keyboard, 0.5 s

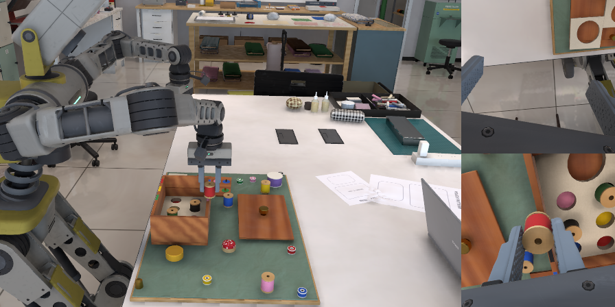R -40 555 1019, 0 100 0, -100 0 -1, 29. L -155 490 1385, 0 100 0, -33 0 -95, 110. Base. Camera 693, 1 41 91, 100 -3 0

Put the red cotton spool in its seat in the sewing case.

R> a75 f2 w77 x6
